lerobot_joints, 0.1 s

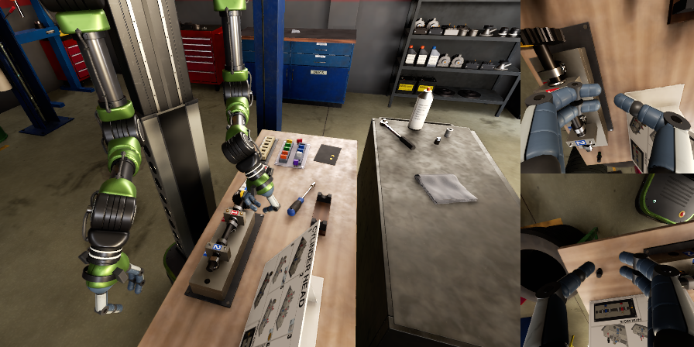R joints 24 -3 99 -27 -66 -135, 441 -432 976, 0 1 -100, -43 90 1, 35, tips 0 -27 146, 12 25 147, -12 25 147. L joints -38 -2 93 -34 -69 -121, 441 10 953, 0 1 -100, 97 26 0, 16, tips 0 17 129, 12 -16 131, -12 -16 130. Torso joints 838. Base. Camera 907 -402 1599, -59 52 -62, 68 73 -2
{"right_j1.pos": 24.2, "right_j2.pos": -3.2, "right_j3.pos": 99.0, "right_j4.pos": -27.0, "right_j5.pos": -66.0, "right_j6.pos": -134.8, "right_grip.pos": 27, "right_thumb_x.pos": 0.0, "right_thumb_y.pos": -26.6, "right_thumb_z.pos": 145.6, "right_index_x.pos": 11.5, "right_index_y.pos": 25.1, "right_index_z.pos": 146.7, "right_middle_x.pos": -11.5, "right_middle_y.pos": 25.0, "right_middle_z.pos": 146.7, "left_j1.pos": -38.4, "left_j2.pos": -1.6, "left_j3.pos": 93.2, "left_j4.pos": -34.0, "left_j5.pos": -68.9, "left_j6.pos": -120.6, "left_grip.pos": 13, "left_thumb_x.pos": 0.0, "left_thumb_y.pos": 17.4, "left_thumb_z.pos": 129.1, "left_index_x.pos": 11.5, "left_index_y.pos": -16.1, "left_index_z.pos": 130.6, "left_middle_x.pos": -11.5, "left_middle_y.pos": -15.8, "left_middle_z.pos": 130.4, "t1.pos": 838.4, "forward.pos": 0.0, "left.pos": 0.0, "turn_left.pos": 0.0}

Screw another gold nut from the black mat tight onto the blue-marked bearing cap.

{"right_j1.pos": 24.1, "right_j2.pos": -3.1, "right_j3.pos": 98.6, "right_j4.pos": -27.1, "right_j5.pos": -65.7, "right_j6.pos": -134.6, "right_grip.pos": 28, "right_thumb_x.pos": 0.0, "right_thumb_y.pos": -27.1, "right_thumb_z.pos": 145.8, "right_index_x.pos": 11.5, "right_index_y.pos": 25.2, "right_index_z.pos": 146.6, "right_middle_x.pos": -11.5, "right_middle_y.pos": 25.1, "right_middle_z.pos": 146.6, "left_j1.pos": -38.3, "left_j2.pos": -1.5, "left_j3.pos": 92.7, "left_j4.pos": -34.0, "left_j5.pos": -68.5, "left_j6.pos": -120.4, "left_grip.pos": 13, "left_thumb_x.pos": 0.0, "left_thumb_y.pos": 17.5, "left_thumb_z.pos": 129.0, "left_index_x.pos": 11.5, "left_index_y.pos": -16.1, "left_index_z.pos": 129.9, "left_middle_x.pos": -11.5, "left_middle_y.pos": -16.0, "left_middle_z.pos": 130.4, "t1.pos": 838.4, "forward.pos": 0.0, "left.pos": -0.1, "turn_left.pos": 0.0}
